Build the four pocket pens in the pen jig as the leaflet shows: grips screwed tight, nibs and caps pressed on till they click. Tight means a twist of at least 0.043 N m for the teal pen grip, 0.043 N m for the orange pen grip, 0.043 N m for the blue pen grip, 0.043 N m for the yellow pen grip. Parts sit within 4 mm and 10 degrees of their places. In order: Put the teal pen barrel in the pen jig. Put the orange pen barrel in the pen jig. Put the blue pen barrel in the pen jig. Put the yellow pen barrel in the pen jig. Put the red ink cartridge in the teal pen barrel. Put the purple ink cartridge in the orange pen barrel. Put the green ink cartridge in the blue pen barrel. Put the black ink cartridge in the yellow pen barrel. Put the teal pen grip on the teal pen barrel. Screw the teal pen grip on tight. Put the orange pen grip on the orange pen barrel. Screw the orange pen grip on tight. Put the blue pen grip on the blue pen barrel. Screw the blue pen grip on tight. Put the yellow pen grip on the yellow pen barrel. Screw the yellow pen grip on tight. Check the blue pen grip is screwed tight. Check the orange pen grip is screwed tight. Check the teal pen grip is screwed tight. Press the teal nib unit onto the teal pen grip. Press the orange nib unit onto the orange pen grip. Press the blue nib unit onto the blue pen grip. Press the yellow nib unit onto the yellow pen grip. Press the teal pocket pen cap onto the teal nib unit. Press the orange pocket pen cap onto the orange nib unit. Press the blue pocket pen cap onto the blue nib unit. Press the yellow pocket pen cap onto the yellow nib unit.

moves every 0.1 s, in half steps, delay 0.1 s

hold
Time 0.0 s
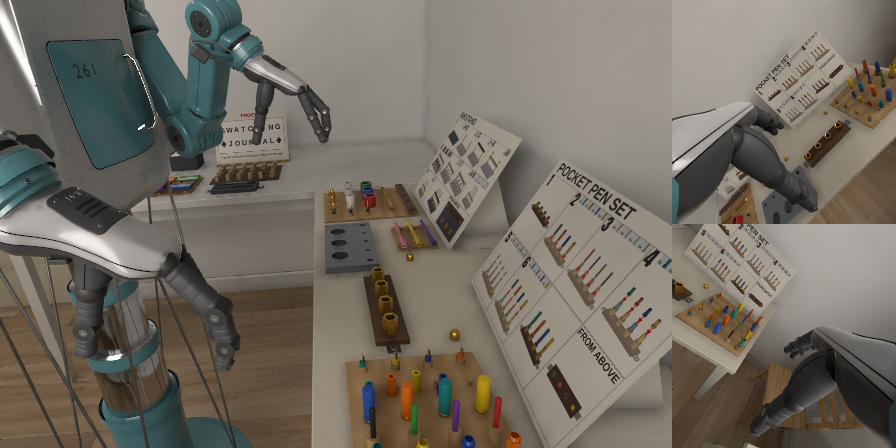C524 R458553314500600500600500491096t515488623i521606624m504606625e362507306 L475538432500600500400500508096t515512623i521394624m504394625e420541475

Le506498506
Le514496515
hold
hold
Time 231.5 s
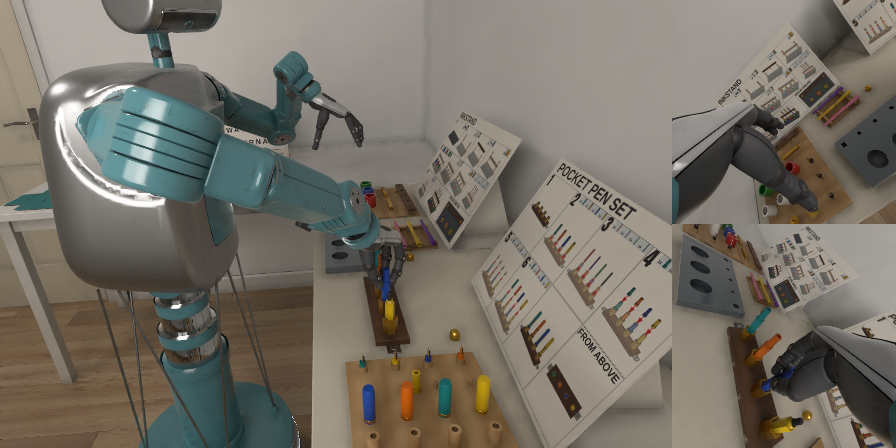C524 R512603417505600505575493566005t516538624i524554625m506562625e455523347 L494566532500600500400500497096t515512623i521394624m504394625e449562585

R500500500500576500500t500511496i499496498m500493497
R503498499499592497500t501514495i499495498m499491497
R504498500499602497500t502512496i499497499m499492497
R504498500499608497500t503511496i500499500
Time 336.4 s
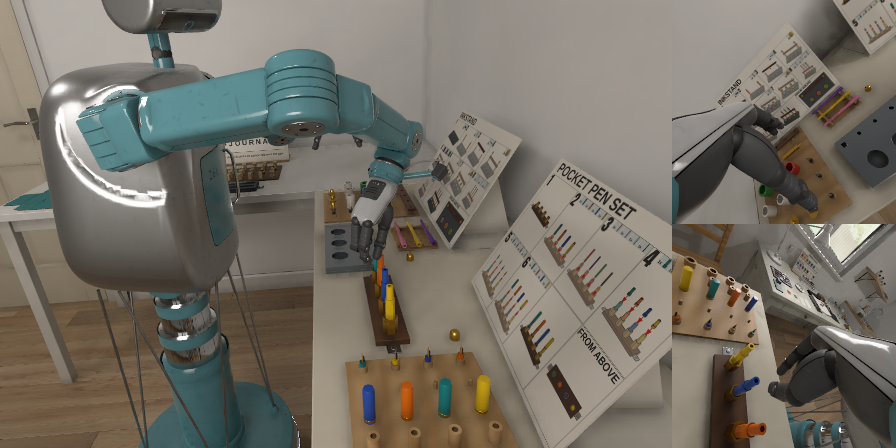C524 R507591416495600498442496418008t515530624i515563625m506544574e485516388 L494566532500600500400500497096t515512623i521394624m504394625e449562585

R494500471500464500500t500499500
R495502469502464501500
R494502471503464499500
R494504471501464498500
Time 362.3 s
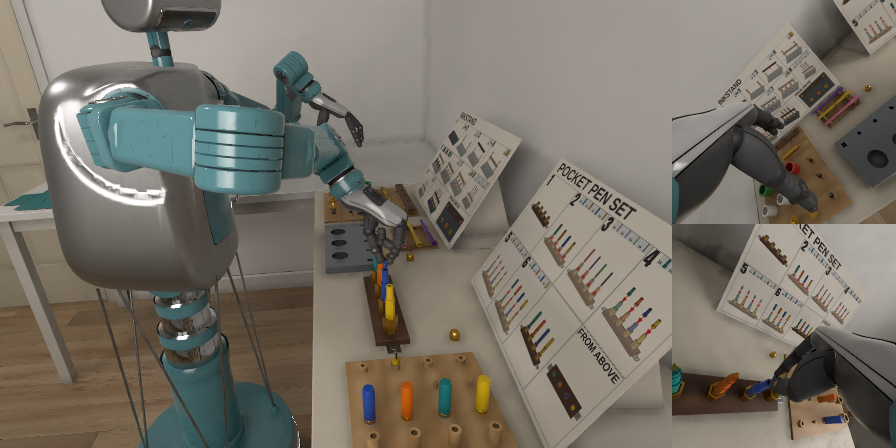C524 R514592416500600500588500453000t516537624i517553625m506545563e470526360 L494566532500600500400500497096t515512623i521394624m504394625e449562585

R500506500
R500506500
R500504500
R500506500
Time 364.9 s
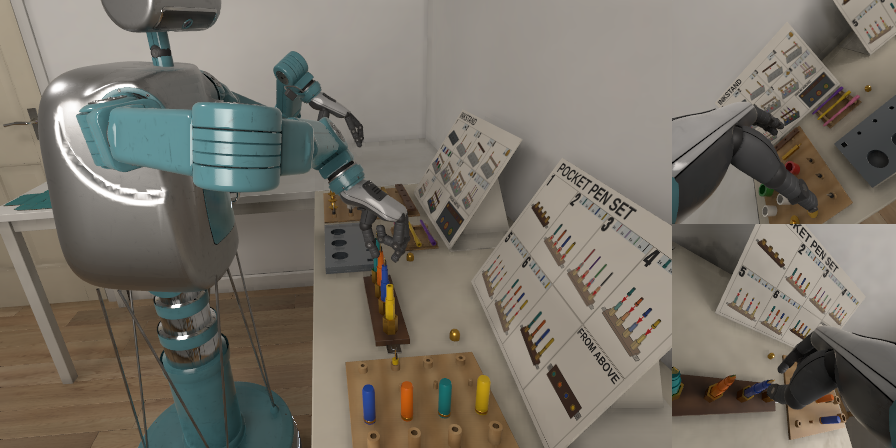C524 R514587415500600500588500453011t515528624i515565625m506543569e469524359 L494566532500600500400500497096t515512623i521394624m504394625e449562585

R501496443i500499500m500501505
R500514419m500500502
R499530405m500500502
R500542401
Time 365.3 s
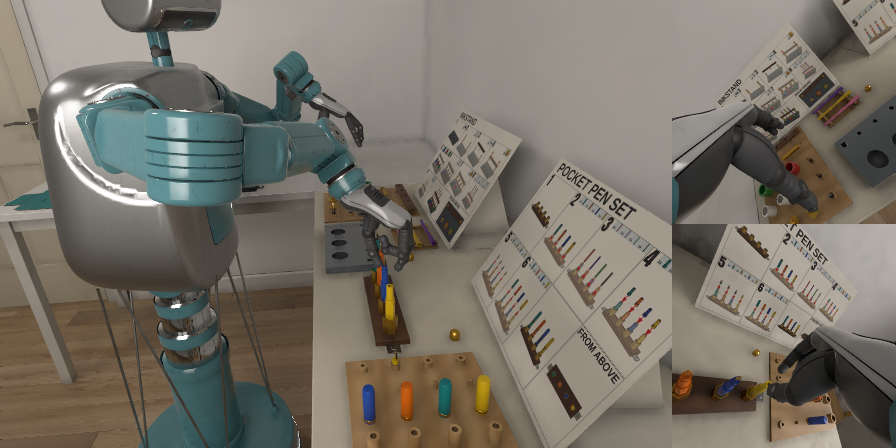C524 R514589399500600500588500453010t515529625i515564625m506543573e456526348 L494566532500600500400500497096t515512623i521394624m504394625e449562585

R500548403
R500552419
R500552440
R501544466498500499500
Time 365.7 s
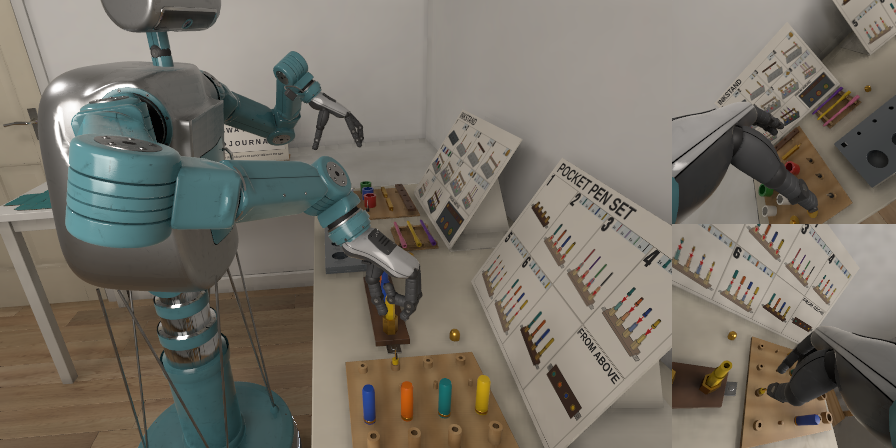C524 R513600382500600500588500453009t515529625i515564625m507543574e444530341 L494566532500600500400500497096t515512623i521394624m504394625e448562585

R500534488e503502502
R500518500
R500504500
hold
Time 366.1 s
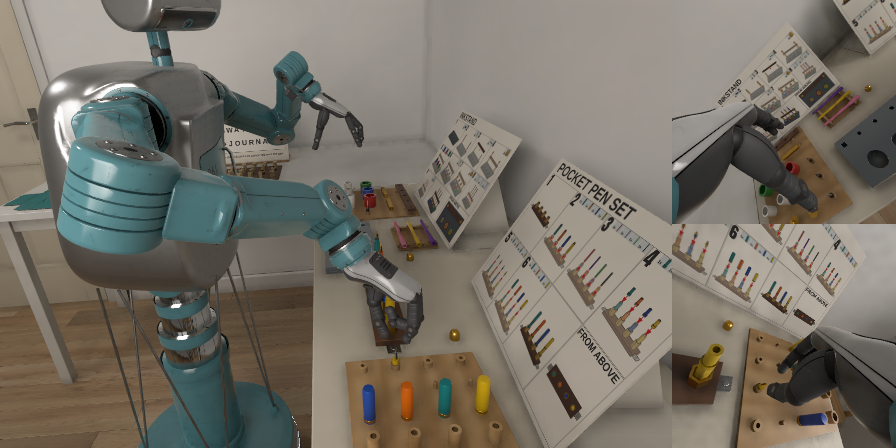C524 R513605380500600499588500453009t515529625i515564625m507543574e445530341 L494566532500600500400500497096t515512623i521394624m504394625e448562585

hold
R502514501
R502530501
R500538500
R500540500t500504499i500499500
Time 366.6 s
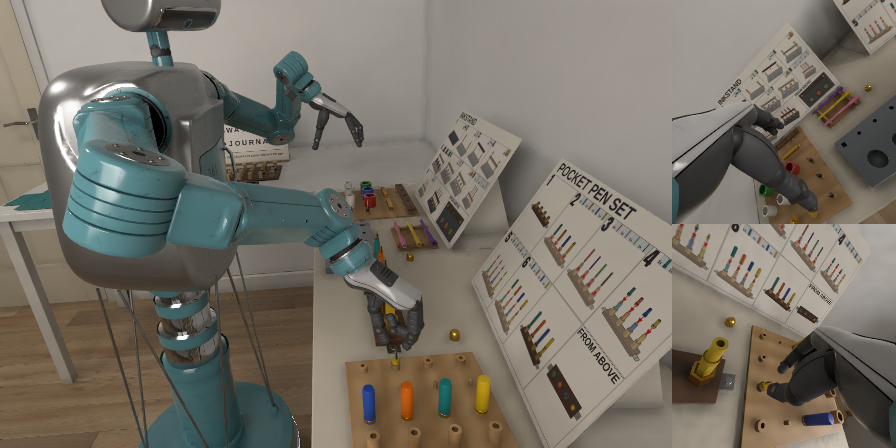C524 R514610380500600499588500453009t515529625i515564625m507543574e446532342 L494566532500600500400500497096t515512623i521394624m504394625e448562585

R500536500t500506500i500496501
R500530500
R500516500t500504500i501495500
Rt500505500i501493500
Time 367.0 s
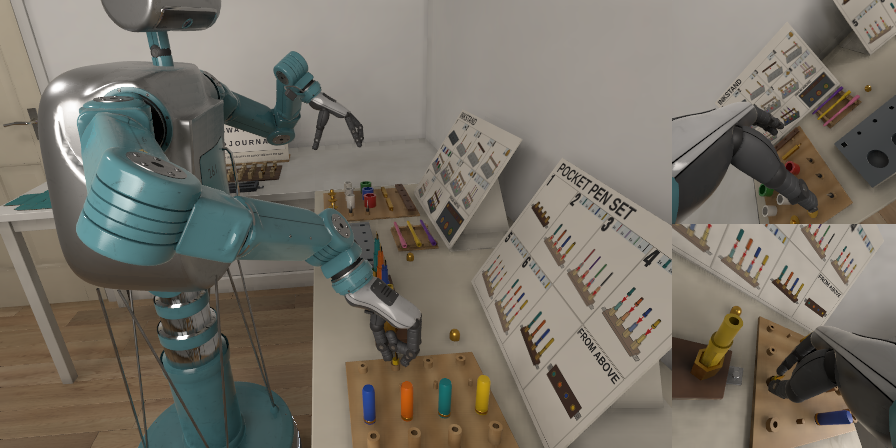C524 R514616380500600499588500453002t515535625i516560626m507543574e448534343 L494566532500600500400500497096t515512623i521394624m504394625e448562585

R500500500t500505500i501493500
Rt500501499i500496499
Rt501505498i501494498m500500499
R500498500t501510496i501491496m500500497
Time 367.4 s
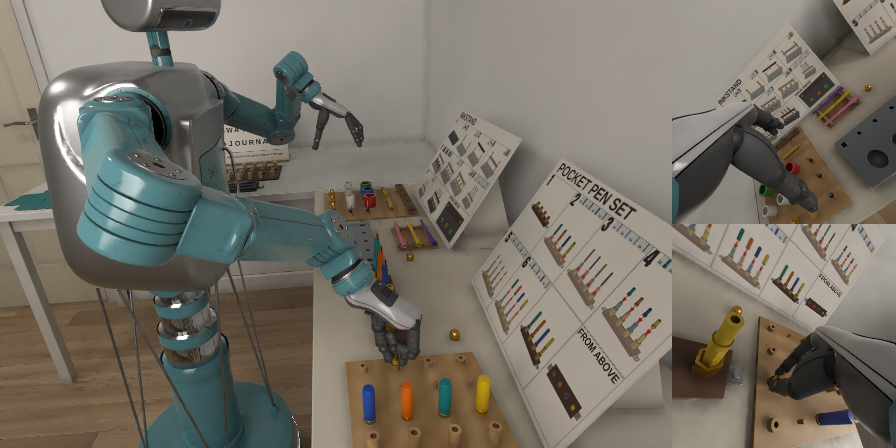C524 R514616380500600499588500453000t515535625i516557626m507543574e448534343 L494566532500600500400500497096t515512623i521394624m504394625e448562585

R500484500t501513496i502489496
R500464504m500500497
R500446516m500500497
R500432532m500500497
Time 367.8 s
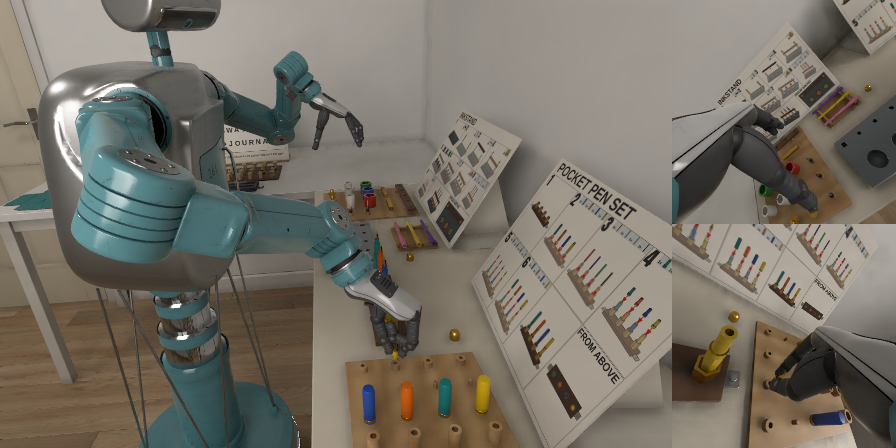C524 R514609382500600500588499453000t515537624i516556626m507543570e447532342 L494566532500600500400500497096t515512623i521394624m504394625e448562585

R502424549m500500497
R501424563
R502432565m500500497e542472524
R501444563e544472528
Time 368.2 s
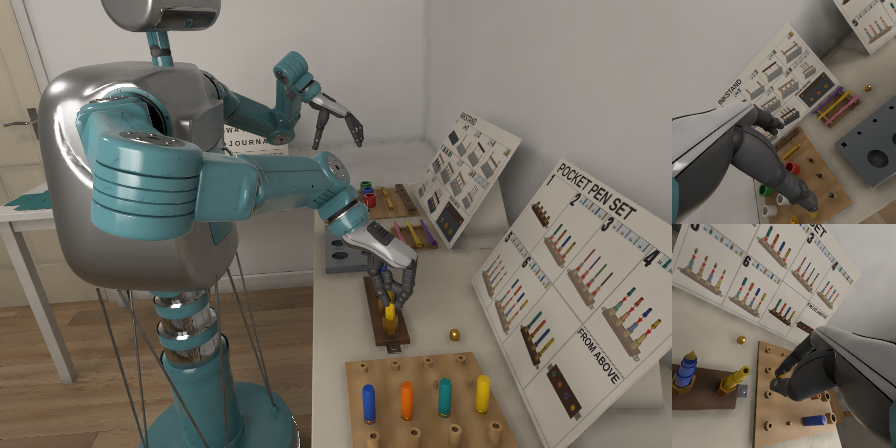C524 R514593394501600500588499453000t515537624i516556626m507544567e453527346 L494566532500600500400500497096t515512623i521394624m504394625e448562585

R501462551m500500497
R501480538
R501500522
R500516507t502511496m500501498
